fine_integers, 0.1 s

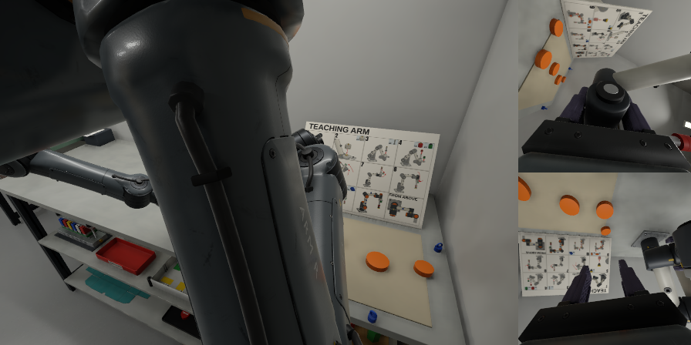R 401 -199 237, 67 21 -72, -38 92 -9, 51. L 398 -19 185, 59 -81 5, 19 20 96, 59. Base. Camera -113 -387 585, 74 44 -51, 49 -87 -5
40052,-19873,23711,-5078,23170,852,5080,39773,-1885,18497,13701,6679,2818,5867,0,0,0

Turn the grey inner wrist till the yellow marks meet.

40121,-19738,23649,-5066,23166,862,5080,39844,-1856,23872,12198,7758,1330,4818,8,23,3
